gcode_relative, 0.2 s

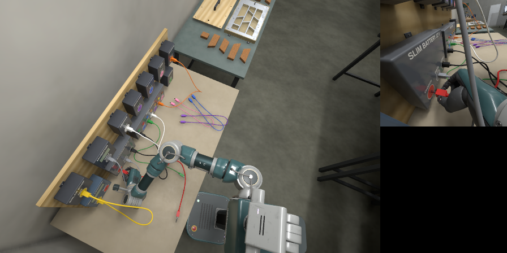R 644 -146 70, 66 -18 -73, -27 -96 0, 2, tips 15 36 123, 16 60 125, 7 45 62, -10 43 56, -22 42 51. Base. Camera 341 -4 1211, -1 -40 -91, -98 -17 9

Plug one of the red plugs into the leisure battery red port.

G91 G1 X3.1 Y-0.7 Z-0.4 A0.0 B0.0 C0.0 S0.0
